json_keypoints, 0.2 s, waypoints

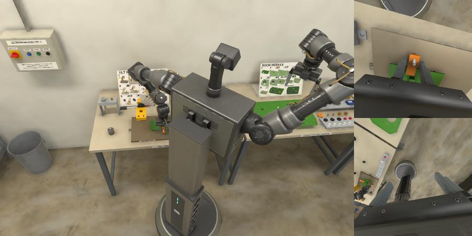R 409 -285 652, 0 0 -100, 0 -100 0, 110. L 155 404 53, 0 0 -100, -71 70 0, 33. Base. Camera -694 -362 1341, 56 42 -71, 63 -78 3
{"right": {"points": [409.2, -285.0, 771.8, 409.3, -219.7, 651.9, 409.2, -349.7, 651.7]}, "left": {"points": [154.6, 404.1, 173.0, 135.7, 422.3, 52.9, 173.4, 384.9, 53.0]}, "base": [0.0, 0.0, 0.000]}

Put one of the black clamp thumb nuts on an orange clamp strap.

{"right": {"points": [409.3, -284.9, 771.8, 409.4, -219.6, 651.9, 409.3, -349.6, 651.7]}, "left": {"points": [154.8, 404.3, 181.8, 135.8, 422.4, 61.8, 173.5, 385.0, 61.9]}}
